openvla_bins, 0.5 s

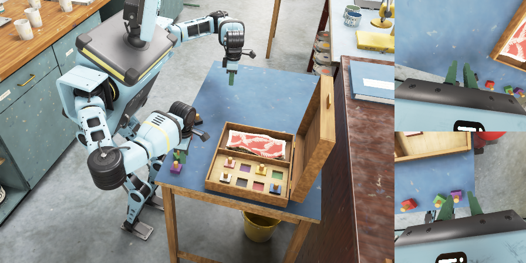R -49 94 1200, 0 74 67, -19 66 -73, 34. L 158 -233 1470, 0 74 67, -16 67 -73, 16. Base. Camera 996, 0 -74 -67

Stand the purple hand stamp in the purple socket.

101 134 164 129 138 138 78 128 128 128 128 128 128 38 128 128 128
